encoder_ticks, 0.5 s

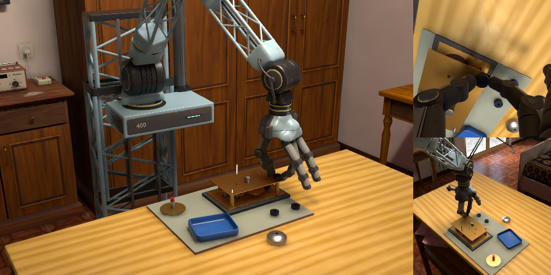R joints 0 32 18 103 -13 47 -1, 695 158 87, 0 0 -100, 90 43 0, 18, tips 0 -22 175, 30 105 171, 0 20 178, -30 105 171. Torso joints 469. Camera 1800 -636 699, -83 43 -35, 46 89 -1
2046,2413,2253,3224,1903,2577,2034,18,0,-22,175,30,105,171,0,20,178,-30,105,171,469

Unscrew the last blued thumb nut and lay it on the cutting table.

2165,2444,2415,3222,1783,2604,1499,3,0,-15,173,30,94,176,0,7,173,-30,99,175,469
